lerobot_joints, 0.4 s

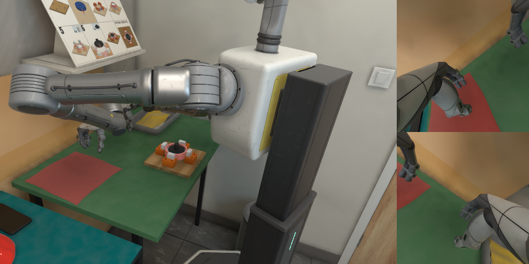R joints 45 11 -52 89 16 -77 48, 666 68 84, 0 1 -100, 94 33 0, 51, tips 13 17 134, 26 84 135, 7 84 135, -11 44 71. L joints 68 62 -104 120 24 -70 118, 602 256 81, 1 0 -100, -94 -33 -1, 51, tips 13 -17 134, 26 -84 135, 7 -85 135, -11 -43 71. Torso joints 758. Base. Camera -330 735 696, 56 -69 -46, -74 -67 10
{"right_j1.pos": 45.0, "right_j2.pos": 10.9, "right_j3.pos": -52.4, "right_j4.pos": 88.9, "right_j5.pos": 16.4, "right_j6.pos": -77.1, "right_j7.pos": 47.8, "right_grip.pos": 49, "right_thumb_x.pos": 13.1, "right_thumb_y.pos": 17.3, "right_thumb_z.pos": 134.1, "right_index_x.pos": 25.8, "right_index_y.pos": 84.5, "right_index_z.pos": 135.3, "right_middle_x.pos": 6.6, "right_middle_y.pos": 84.4, "right_middle_z.pos": 135.4, "right_ring_x.pos": -10.6, "right_ring_y.pos": 43.5, "right_ring_z.pos": 71.4, "left_j1.pos": 68.3, "left_j2.pos": 62.1, "left_j3.pos": -103.5, "left_j4.pos": 120.1, "left_j5.pos": 24.1, "left_j6.pos": -69.7, "left_j7.pos": 118.0, "left_grip.pos": 49, "left_thumb_x.pos": 13.1, "left_thumb_y.pos": -17.2, "left_thumb_z.pos": 134.3, "left_index_x.pos": 25.6, "left_index_y.pos": -84.2, "left_index_z.pos": 135.2, "left_middle_x.pos": 6.7, "left_middle_y.pos": -84.5, "left_middle_z.pos": 135.4, "left_ring_x.pos": -10.6, "left_ring_y.pos": -43.4, "left_ring_z.pos": 71.0, "t1.pos": 758.3, "forward.pos": 0.0, "left.pos": 0.0, "turn_left.pos": 0.0}

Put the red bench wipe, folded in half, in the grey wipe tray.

{"right_j1.pos": 47.2, "right_j2.pos": 1.3, "right_j3.pos": -56.7, "right_j4.pos": 80.6, "right_j5.pos": 11.5, "right_j6.pos": -76.6, "right_j7.pos": 52.9, "right_grip.pos": 49, "right_thumb_x.pos": 13.0, "right_thumb_y.pos": 17.2, "right_thumb_z.pos": 134.1, "right_index_x.pos": 25.8, "right_index_y.pos": 84.4, "right_index_z.pos": 135.3, "right_middle_x.pos": 6.6, "right_middle_y.pos": 84.4, "right_middle_z.pos": 135.4, "right_ring_x.pos": -10.7, "right_ring_y.pos": 43.8, "right_ring_z.pos": 71.6, "left_j1.pos": 64.1, "left_j2.pos": 72.9, "left_j3.pos": -105.5, "left_j4.pos": 120.3, "left_j5.pos": 17.5, "left_j6.pos": -59.8, "left_j7.pos": 115.8, "left_grip.pos": 49, "left_thumb_x.pos": 12.7, "left_thumb_y.pos": -17.3, "left_thumb_z.pos": 134.3, "left_index_x.pos": 25.5, "left_index_y.pos": -84.2, "left_index_z.pos": 135.2, "left_middle_x.pos": 6.7, "left_middle_y.pos": -84.6, "left_middle_z.pos": 135.3, "left_ring_x.pos": -10.6, "left_ring_y.pos": -43.4, "left_ring_z.pos": 71.1, "t1.pos": 760.6, "forward.pos": 0.1, "left.pos": 0.0, "turn_left.pos": 0.0}
